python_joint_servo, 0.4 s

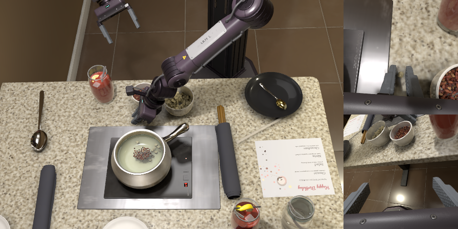R joints 9 39 -28 103 -59 -6 -126, 423 -49 876, 15 78 -61, 79 -46 -40, 110. L joints 66 42 -105 67 -24 7 -111, 606 210 777, 37 -40 -84, -73 -68 0, 16. Torso joints 786. Camera 1013 930 1975, -35 -44 -83, -72 69 -6
right.servo_j([0.152, 0.675, -0.484, 1.794, -1.034, -0.112, -2.193])
right.gripper.move(0.110)
left.servo_j([1.144, 0.736, -1.826, 1.177, -0.410, 0.114, -1.933])
left.gripper.move(0.016)
torso.move(0.786)

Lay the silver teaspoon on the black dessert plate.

left.servo_j([1.144, 0.736, -1.826, 1.178, -0.412, 0.114, -1.932])
left.gripper.move(0.010)
